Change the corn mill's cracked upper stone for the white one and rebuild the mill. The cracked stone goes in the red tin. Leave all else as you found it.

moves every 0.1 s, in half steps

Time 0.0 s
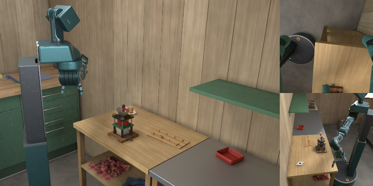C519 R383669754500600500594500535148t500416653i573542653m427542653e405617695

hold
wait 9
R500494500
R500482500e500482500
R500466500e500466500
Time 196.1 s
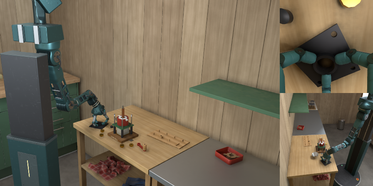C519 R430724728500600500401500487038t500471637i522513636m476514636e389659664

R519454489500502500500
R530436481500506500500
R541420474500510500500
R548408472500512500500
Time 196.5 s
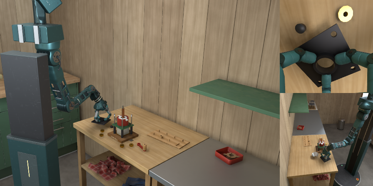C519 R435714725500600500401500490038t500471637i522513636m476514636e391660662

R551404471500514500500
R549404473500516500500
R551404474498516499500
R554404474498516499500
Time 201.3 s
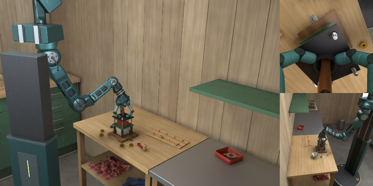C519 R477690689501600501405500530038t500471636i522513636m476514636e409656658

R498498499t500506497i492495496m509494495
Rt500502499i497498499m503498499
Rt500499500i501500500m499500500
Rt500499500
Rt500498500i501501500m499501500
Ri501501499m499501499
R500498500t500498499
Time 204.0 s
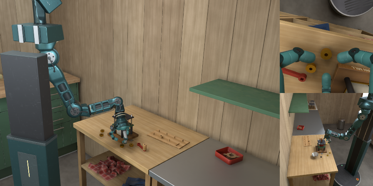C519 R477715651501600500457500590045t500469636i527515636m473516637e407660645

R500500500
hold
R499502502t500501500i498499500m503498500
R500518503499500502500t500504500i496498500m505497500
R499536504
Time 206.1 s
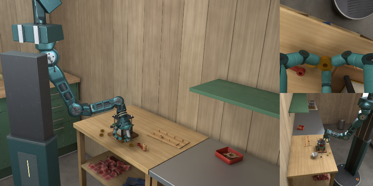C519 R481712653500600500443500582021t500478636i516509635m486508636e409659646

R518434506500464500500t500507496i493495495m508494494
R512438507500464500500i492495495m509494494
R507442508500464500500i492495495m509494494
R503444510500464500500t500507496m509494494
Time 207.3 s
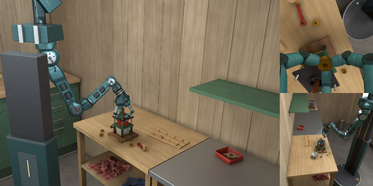C519 R477681668500600500402500517021t500478636i516509635m486508636e408659649

R494492546500480500500i494495496m507494495
R499502530502488501500t500505497i496496498m505495496
R500504516i496496497m505495496
Ri496496497m505495496
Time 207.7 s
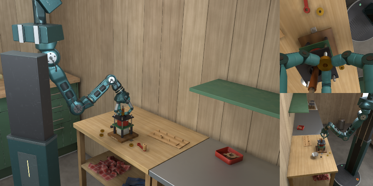C519 R476680675500600500400500507021t500478636i516509636m486508636e409658651

Ri495496497m505495496
Ri495496497m505495496
R502502501i495496497m505495496
R500510503i495496497m505495496
R498518503i495496497m505495496
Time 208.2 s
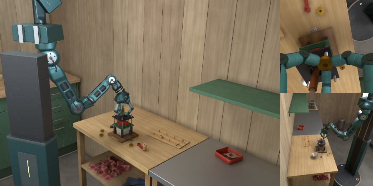C519 R476680675500600500400500507021t500478636i516509636m486508636e409658651

R496520502i495496497m505495496
R496516502i495496497m505495496
R499512502i495496497m505494496
R500510500i496496497m505494496
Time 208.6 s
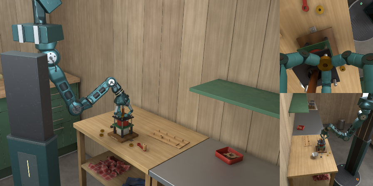C519 R476684676500600500400500507021t500478636i516509636m486508636e407659650

R500508500i496496497m505494496
R500508500i496496497m505494496
R500512500i496495497m505494496
R500516500i496495497m505494496
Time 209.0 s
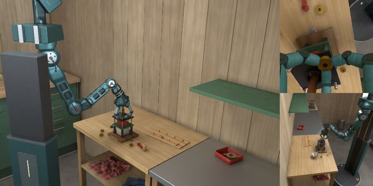C519 R476687676500600500400500507021t500478636i516509636m486508636e406659650

R500512500i496495497m505494497
Ri496495497m505494497
Rt500506497i495495497m506494496
Rt500505497i496495497m505494496
Rt500504498i497496498m504496497
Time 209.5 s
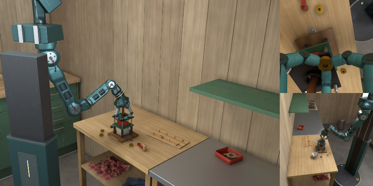C519 R476688675500600500400500507021t500478635i516509636m486508636e405659650

Rt500501499i499499499m501498499
R500502500t500499500i501500500m499500500
Rt500499500
Rt500498500i502501500m498501500
Rt500498500i502501500m498501500
Rt500494500i506503500m493504500
Rt500491501i509505500m489506500
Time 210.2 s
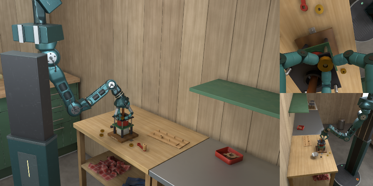C519 R476688675500600500400500507029t500474636i519511636m482510636e405659650

Rt500494500
Rt500498500
R499498502i502501501
R499486502
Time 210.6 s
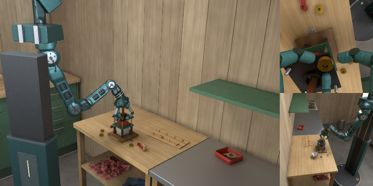C519 R476688676500600500400500507045t500469636i527515636m473515636e405659650

R496474502
R482470506
R464474513500498500500
R440476519500496500500
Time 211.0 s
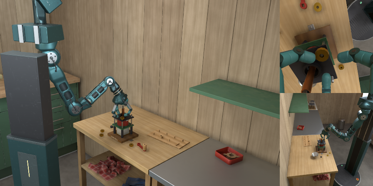C519 R472683677500600500400500507046t500469636i527516637m473516636e405659650

R419478523499496502500
R408488529499496502500
R409502535500496500500
R419522541500496500500
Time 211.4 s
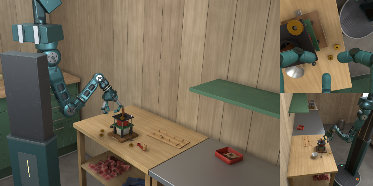C519 R456680682501600500400501504046t500469636i527516637m473516636e395662650

R432540548
R448560553
R462574554499502502500
R475584551502504501500
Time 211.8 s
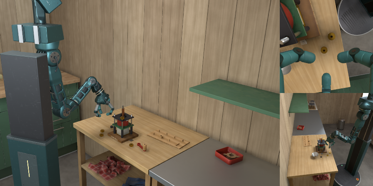C519 R442692694501600499400501503046t500469636i527516637m473516636e388663648

R485586544502504501500
R492582532502504501500
R497572520500504500500
R500556510
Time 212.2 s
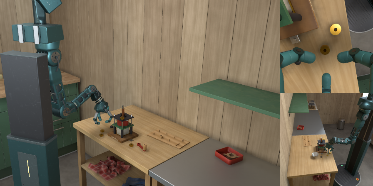C519 R440709701500600499400500506046t500469636i527516637m473516636e387663648

R501540506501502498500
R499522502
hold
hold
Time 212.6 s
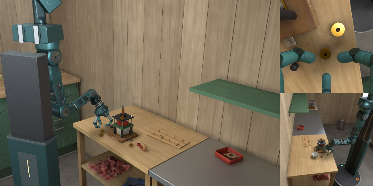C519 R440715702501600499400501507046t500469636i527516637m473516636e387664648

hold
R502518501502500501500t500503501i495497500m504497500
R502536501
R502542501t500504500
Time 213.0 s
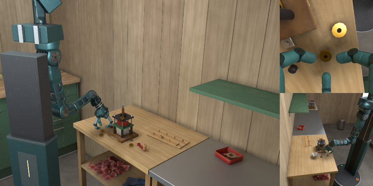C519 R440718702500600500400500507040t500471637i524514637m476514637e387664648

R502538501t500505500i495497500m504497500
R500530500i495497500m504498500
R500520500t500504500m504497500
Rt500503500i495497500m504497500
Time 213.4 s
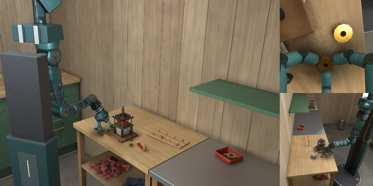C519 R440725702500600500400500507030t500476637i519511637m479512636e387664648

Rt500503500i495497500m504497500
Rt500504500i495497500m504497500
Rt500500499i499499499m501500499
Rt500502498i496497497m504498497
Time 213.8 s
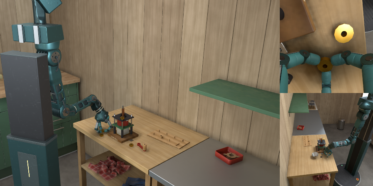C519 R440725702500600500400500507023t500478637i516509638m483510637e387664648

R500498500t500505496i492495493m508495494
R498482499t500508496i489494492m511494493
R498462499500504500500t500507496
R498438496500508500500i491495494m509495494
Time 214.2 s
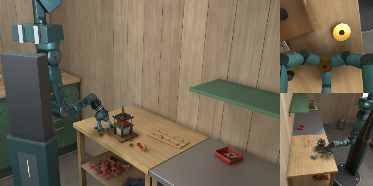C519 R440723702500600500400500507021t500479636i514508636m484509636e386664648

R497418490500514500500
R500404484500520500500
R503400480499524502500
R515400474499528502500
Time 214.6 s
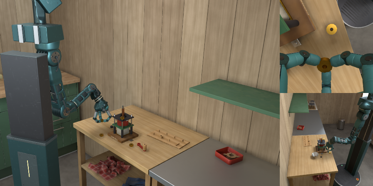C519 R440702699500600501402500521021t500479636i514508636m484509635e388663649

R531406471499530502500
R549420470499530502500
R565436470499528502500
R574454474500524500500
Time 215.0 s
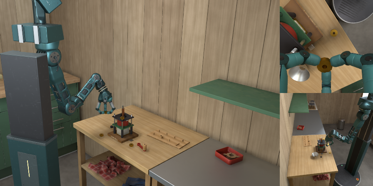C519 R449685693500600501409499542021t500479636i514508636m484509635e396661656

R573470481498520499500
R559482490498514499500
R541488497498508499500
R521494499
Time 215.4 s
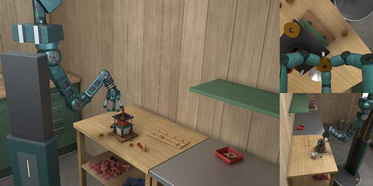C519 R462681690500600500414500551021t500479636i514508636m484509635e405657660

hold
hold
hold
hold
